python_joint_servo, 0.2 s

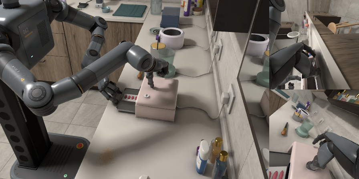R joints 55 40 -42 91 77 -56 -14, 662 -14 953, 11 20 -97, 46 86 23, 46, tips 15 4 123, 27 89 125, 6 44 75, -13 40 67. L joints 43 47 -80 122 -15 -44 18, 490 -55 867, 79 -2 -61, -7 99 -12, 27, tips 17 -16 123, 26 -75 125, 6 -45 63, -14 -43 56. Torso joints 607. Camera 733 -877 1524, -16 79 -59, 98 19 -1
right.servo_j([0.963, 0.691, -0.741, 1.581, 1.350, -0.976, -0.245])
right.gripper.move(0.046)
right.move_thumb(0.015, 0.004, 0.123)
right.move_index(0.027, 0.089, 0.125)
right.move_middle(0.006, 0.044, 0.075)
right.move_ring(-0.013, 0.040, 0.067)
left.servo_j([0.747, 0.824, -1.400, 2.135, -0.261, -0.765, 0.319])
left.gripper.move(0.027)
left.move_thumb(0.017, -0.016, 0.123)
left.move_index(0.026, -0.075, 0.125)
left.move_middle(0.006, -0.045, 0.063)
left.move_ring(-0.014, -0.043, 0.056)
torso.move(0.607)

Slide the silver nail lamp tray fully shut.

right.servo_j([0.951, 0.687, -0.741, 1.574, 1.353, -0.963, -0.257])
right.gripper.move(0.047)
right.move_thumb(0.018, 0.003, 0.124)
left.servo_j([0.790, 0.802, -1.375, 2.043, -0.202, -0.701, 0.308])
left.gripper.move(0.012)
left.move_thumb(0.023, -0.047, 0.115)
left.move_index(0.023, -0.044, 0.115)
left.move_middle(0.006, -0.044, 0.063)
left.move_ring(-0.013, -0.043, 0.056)
